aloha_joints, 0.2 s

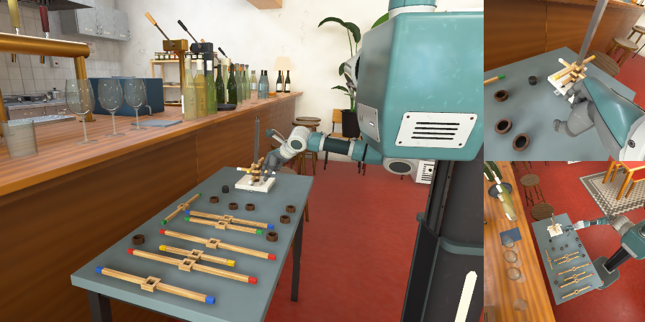R joints -37 28 38 117 17 -58 73, 321 -518 838, 41 9 -91, 27 -96 3, 28, tips 15 17 124, 15 76 125, 7 43 75, -10 40 66, -22 39 60. Torso joints 732. Base. Camera 264 592 1215, 13 -95 -28, -99 -13 1
[-0.647, 0.489, 0.666, 2.044, 0.303, -1.005, 1.265, 0.29, 0.015, 0.017, 0.124, 0.015, 0.076, 0.125, 0.007, 0.043, 0.075, -0.010, 0.040, 0.066, -0.022, 0.039, 0.060, 0.732, 0.000, 0.000, 0.000]

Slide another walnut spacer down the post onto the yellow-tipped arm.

[-0.611, 0.393, 0.542, 2.101, 0.151, -1.011, 1.301, 0.28, 0.015, 0.017, 0.124, 0.015, 0.076, 0.125, 0.007, 0.043, 0.075, -0.010, 0.040, 0.066, -0.022, 0.039, 0.060, 0.732, 0.000, 0.000, 0.000]
